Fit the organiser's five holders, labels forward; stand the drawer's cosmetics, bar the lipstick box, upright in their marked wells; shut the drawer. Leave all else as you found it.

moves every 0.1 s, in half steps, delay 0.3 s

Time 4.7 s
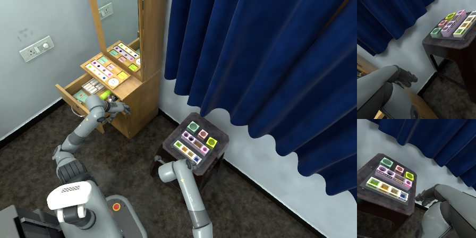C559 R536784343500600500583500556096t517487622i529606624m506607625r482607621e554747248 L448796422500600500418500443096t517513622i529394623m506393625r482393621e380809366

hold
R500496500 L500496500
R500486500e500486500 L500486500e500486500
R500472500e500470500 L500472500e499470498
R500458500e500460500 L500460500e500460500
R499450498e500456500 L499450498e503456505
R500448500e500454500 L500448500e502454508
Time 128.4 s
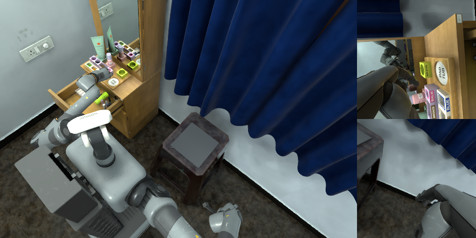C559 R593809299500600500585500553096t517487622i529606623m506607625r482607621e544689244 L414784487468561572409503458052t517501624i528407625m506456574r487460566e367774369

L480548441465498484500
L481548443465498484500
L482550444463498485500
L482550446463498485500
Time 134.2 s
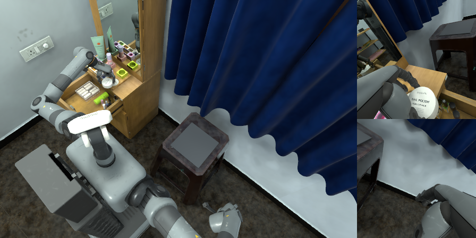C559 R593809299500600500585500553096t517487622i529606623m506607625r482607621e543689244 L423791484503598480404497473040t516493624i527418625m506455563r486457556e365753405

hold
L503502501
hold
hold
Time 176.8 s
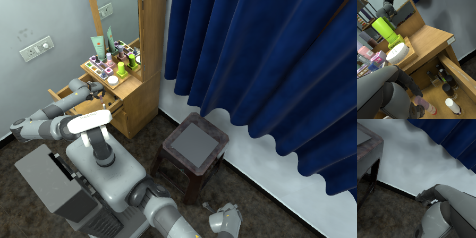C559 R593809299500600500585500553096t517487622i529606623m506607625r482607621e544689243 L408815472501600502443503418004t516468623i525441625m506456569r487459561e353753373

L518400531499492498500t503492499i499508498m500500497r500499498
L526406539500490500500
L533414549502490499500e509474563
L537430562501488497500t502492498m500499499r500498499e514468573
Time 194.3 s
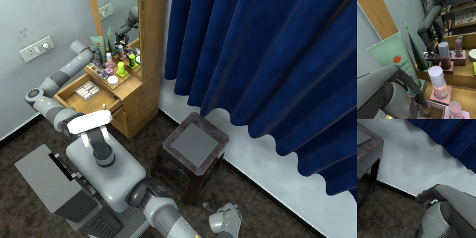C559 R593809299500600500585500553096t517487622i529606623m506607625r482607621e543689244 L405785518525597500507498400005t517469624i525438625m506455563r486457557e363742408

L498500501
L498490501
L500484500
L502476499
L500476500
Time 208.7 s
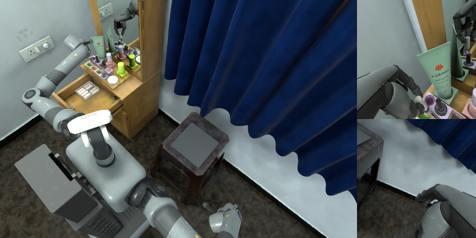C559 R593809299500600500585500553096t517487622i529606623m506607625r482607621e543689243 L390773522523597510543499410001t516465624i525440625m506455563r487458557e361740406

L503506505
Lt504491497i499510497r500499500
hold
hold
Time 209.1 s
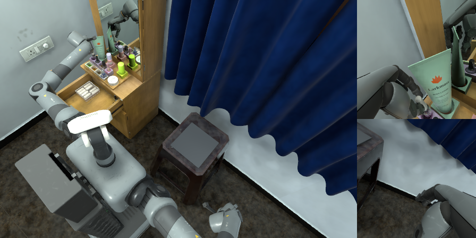C559 R593809299500600500585500553096t517487622i529606623m506607625r482607621e543689243 L391775530523597511543500410001t516465624i525440625m506455563r487458557e366738414

hold
L502502499
hold
L502500499
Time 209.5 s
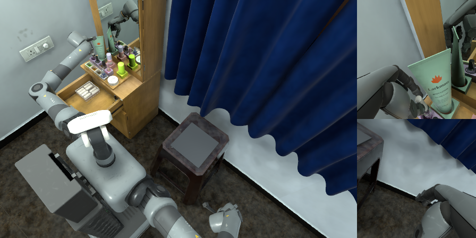C559 R593809299500600500585500553096t517487622i529606623m506607625r482607621e543689244 L391775530523597511543500410001t517466624i525441625m506455563r486457557e366738414

hold
hold
L493498499
L486498498501500502500
L490502498
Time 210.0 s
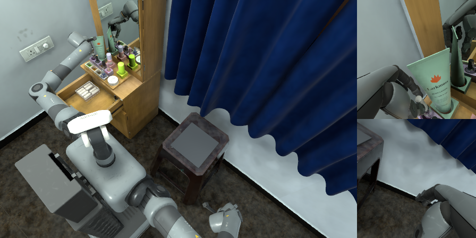C559 R593809299500600500585500553096t517487622i529606623m506607625r482607621e543689244 L391775529523597511543500410001t517466624i525441625m506455563r486457557e366738414

L496510497
L500514500
L500514500
L500514500
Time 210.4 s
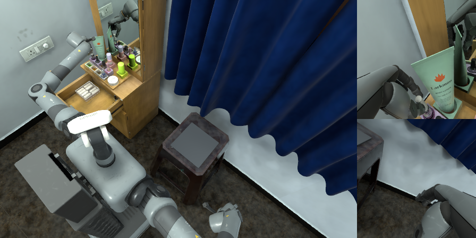C559 R593809299500600500585500553096t517487622i529606623m506607625r482607621e543689244 L390776529523597511543501410001t517466624i525441625m506455563r486457557e366739413

L500514500
L500510500
Lt501491497
hold
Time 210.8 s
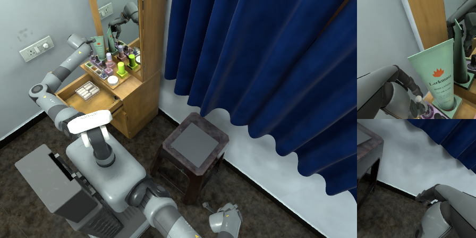C559 R593809299500600500585500553096t517487622i529606623m506607625r482607621e543689244 L390780529523597511543501410001t517466624i525441625m506455563r486457557e366740413

hold
hold
Lt501494499i499506498
Lt500499500i500501500
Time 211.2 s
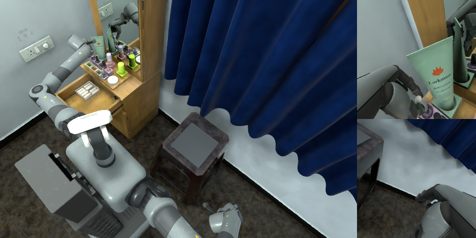C559 R593809299500600500585500553096t517487622i529606623m506607625r482607621e543689243 L390780529523597512543501410001t517466624i525441625m506455563r486457557e366740413

Lt500501500i500499500
Lt500501500i500498500
Lt500502500i500498500
Lt500502500i500497500
Lt500506500i500495500m500501503r500501502
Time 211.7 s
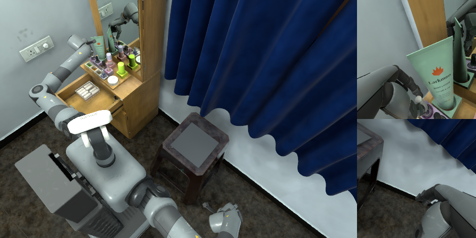C559 R593809299500600500585500553096t517487622i529606623m506607625r482607621e543689243 L390780529523597512543501410003t517467624i525440626m506455563r486457557e366740413

Lt500504500m500500506r500502506
Lm500499507r500503507
Lm500500506r500502506
Lm500500505r500500504
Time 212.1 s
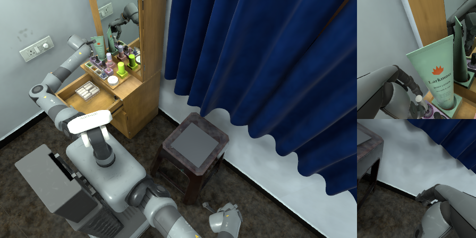C559 R593809299500600500585500553096t517487622i529606623m506607625r482607621e543689244 L389780529523597511543501410009t516471624i525436625m506456565r487458558e366740413

Lm500501504r500500503
L496494500i500501500
L487482500
L479474493499498498500m500500501e489484492
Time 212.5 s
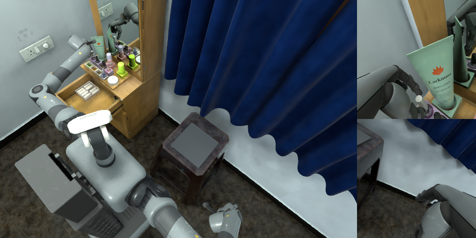C559 R593809299500600500585500553096t517487622i529606623m506607625r482607621e543689244 L390780529523597511543501410011t516473624i525434626m506456573r487460565e366740413

L473476473500496496500
L474488451503492492500
L485516429504488489500
L500538418503488487500
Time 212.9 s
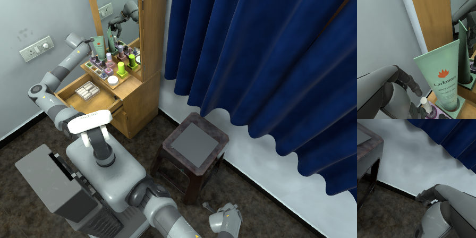C559 R593809299500600500585500553096t517487622i529606623m506607625r482607621e543689243 L386776528524597511544500410011t516473624i525435626m506456575r487460566e363739410

L512550416502488486500
L522554418502486486500
L528558421504486485500e492546424
L535560425504488485500
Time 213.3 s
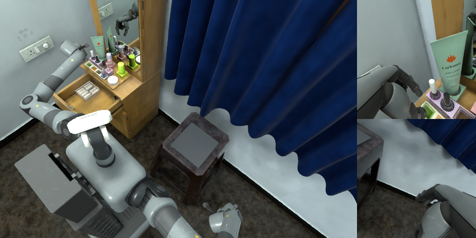C559 R593809299500600500585500553096t517487622i529606623m506607625r482607621e543689243 L384779515529594516550499413011t516473624i525435625m506456575r487460566e358746398

L540560427503488483500
L544560431501486484500
L550562438503484483500
L555564444504484480500e532552442
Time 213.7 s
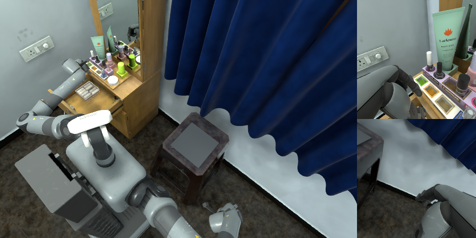C559 R593809299500600500585500553096t517487622i529606623m506607625r482607621e543689244 L392793495539589523559495419011t516473624i525435625m506456575r487460566e356759377

L560564450504482480500e542554448
L565562459504480480500e552558457
L573556475505480478500
L572548487505482478500
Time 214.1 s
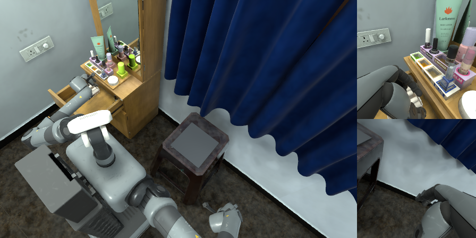C559 R593809299500600500585500553096t517487622i529606623m506607625r482607621e543689244 L403806482547583530567488427011t516473624i525435625m506456575r487460566e364771364

L561532497504486485500
L543516501502492490500
L522504500
L506502499
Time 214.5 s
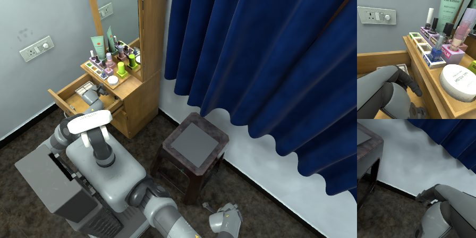C559 R593809299500600500585500553096t517487622i529606623m506607625r482607621e543689243 L419817478554574540575480437011t516473624i525435625m506456575r487460566e377783359

hold
L498500501
hold
hold
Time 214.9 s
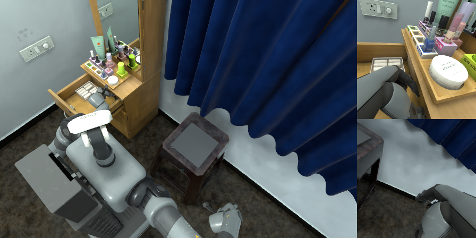C559 R593809299500600500585500553096t517487622i529606623m506607625r482607621e543689243 L424818478556572542575478438011t516473624i525435625m506456575r487460566e380785359

L498500501
L496500502
L498500501500498500500
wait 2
L508510498t501498500i500502500
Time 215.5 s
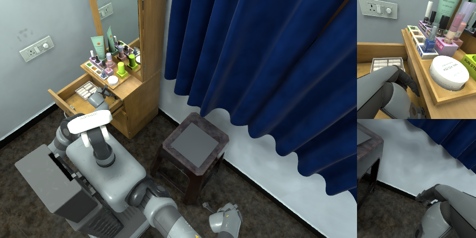C559 R593809299500600500585500553096t517487622i529606623m506607625r482607621e544689244 L423818478556572542575478438011t516473624i525435625m506456575r487460566e380785359

L516522497500502500500
L517526498t500498500
L515526499
L512524501502500499500e507504501
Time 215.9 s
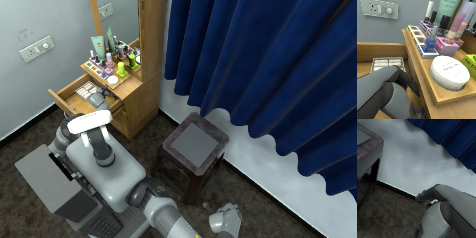C559 R593809299500600500585500553096t517487622i529606623m506607625r482607621e544689244 L424819478555572542576478439010t516472624i525435626m506456575r487460566e380785359

L510520502
L505512502
hold
hold
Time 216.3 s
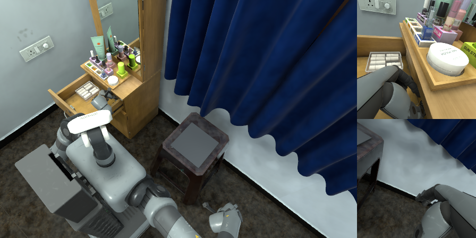C559 R593809299500600500585500553096t517487622i529606623m506607625r482607621e543689243 L427825478556571542575478438008t517471624i525437625m506456575r487460566e383787359

hold
Lt500494500i499507500
hold
Li499508499
hold
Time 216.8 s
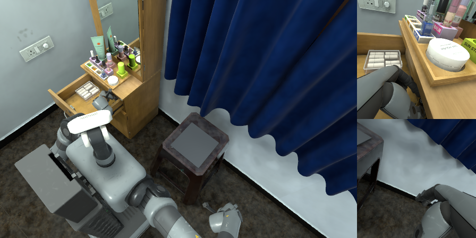C559 R593809299500600500585500553096t517487622i529606623m506607625r482607621e544689243 L428826478556571542575478438006t517470624i525438626m506456575r487460566e383787359

Lt501494498i499507497m500500499r500500499
Lt501490497i499510496m500500497r500500497
hold
Lt502490497m500500497r500500497
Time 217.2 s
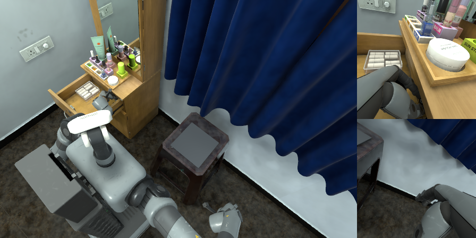C559 R593809299500600500585500553096t517487622i529606623m506607625r482607621e544689243 L428826478556571542575478438002t516467624i524442626m506456575r487460566e383787359

L493494499m500500497r500500497
L479484497m500500497r500500497
L462468494
L447450492m500500497r500500497
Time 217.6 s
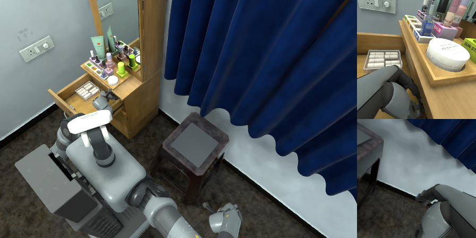C559 R593809299500600500585500553096t517487622i529606623m506607625r482607621e544689243 L427826478556571542575478438000t516466624i524443625m506456571r487460563e383787359

L439436494503502501500
L436426496504504503500e446456486
L437420504504502503500m500500497r500499498e445454496
L443418515505502502500e453458508
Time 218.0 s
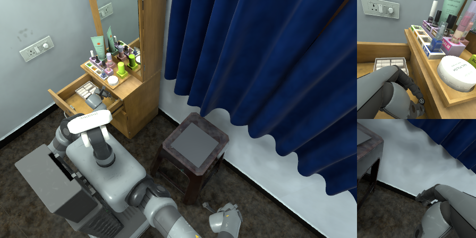C559 R593809299500600500585500553096t517487622i529606623m506607625r482607621e544689243 L417816477556571543575478437000t516466624i524443625m506456568r487460559e376782356

L452416528505502502500e460462522
L459416540504502503500m500499498r500499499
L469418551504502503500
L479424562
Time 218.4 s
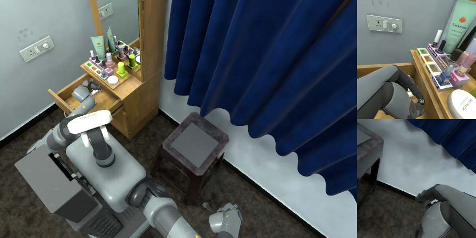C559 R593809299500600500585500553096t517487622i529606623m506607625r482607621e543689244 L404798480556570544574482436000t516466624i524443625m506456565r487459557e365772358

L490436570503500501500e488480575
L503456574504502503500e498484577
L511480564e507494564
L516506546503500501500e512502543
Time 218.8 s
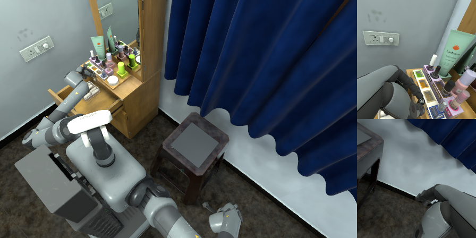C559 R593809299500600500585500553096t517487622i529606623m506607625r482607621e544689244 L399783491555570545574484435001t516466624i524443625m506455563r487458557e361768367

L512516525
hold
L501502502
L500500500
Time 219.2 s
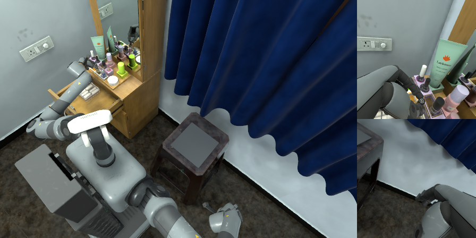C559 R593809299500600500585500553096t517487622i529606623m506607625r482607621e544689243 L402781504555570545573486433001t516466624i524443625m506455563r487458557e362766382

hold
hold
hold
L501500497
hold
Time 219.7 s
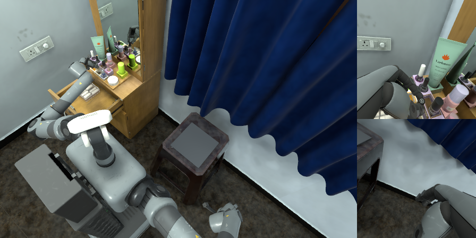C559 R593809299500600500585500553096t517487622i529606623m506607625r482607621e544689243 L402782504555570546573486434001t516466624i524443625m506455563r487458557e363767382

hold
hold
L499500503494498496500
L498502505488498493500
L497502508488498493500
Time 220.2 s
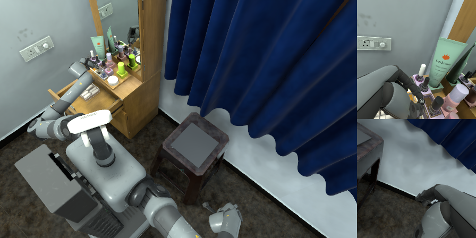C559 R593809299500600500585500553096t517487622i529606623m506607625r482607621e544689243 L402782503555570546573486434001t516466624i524443625m506455563r487458557e363767382

L496504506488498493500
L499506503
L501508502497500499500
L500512500
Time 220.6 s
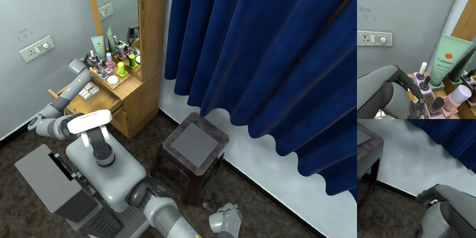C559 R593809299500600500585500553096t517487622i529606623m506607625r482607621e544689243 L402782505557571541574477436001t516466624i524443625m506455563r487458557e363766384

L500512500
L500516500t503490497r500499500
L500516500
L499512498
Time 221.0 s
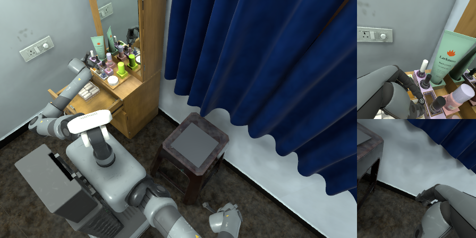C559 R593809299500600500585500553096t517487622i529606623m506607625r482607621e544689243 L401785505558571539573475437001t516466624i524443625m506455563r487458557e363766386

hold
hold
hold
Lt502493498i499507498
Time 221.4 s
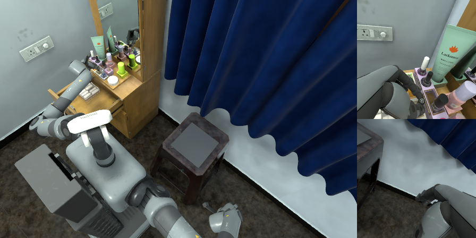C559 R593809299500600500585500553096t517487622i529606623m506607625r482607621e544689243 L401787505558571540573475437001t516466624i524443625m506455563r486457557e364767385

Lt501498499i500502499
Lt500501500i500499500
Lt500501500i500499500
Lt500502500i500498500
Lt500502500i500498500
Lt501505500i501493500m500500502r500501502
Lt501505500m500501506r500501505
Lt501503500m500502507r500501505
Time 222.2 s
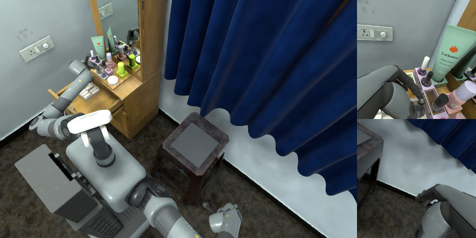C559 R593809299500600500585500553096t517487622i529606623m506607625r482607621e544689243 L401787505558571540574475437005t516469624i525441625m506455563r486457557e364767385

Li500499500m500501507r500501505
L498496501m500500506r500501505
L494482496r500501504
L488470490500502500500r500501503e484482495
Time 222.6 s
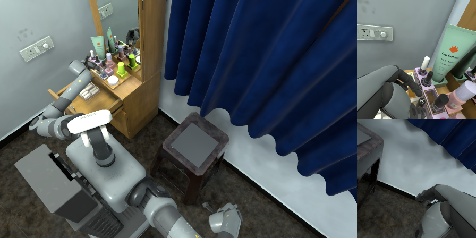C559 R593809299500600500585500553096t517487622i529606623m506607625r482607621e544689243 L401787505558571540574475437011t517473624i525434625m506457569r487459561e364767385

L487474478499514503500e477478480
L485488465501526506500m500500501r500500501e477480467
L490514453501532506500e479484452
L499540447501534506500e481488447
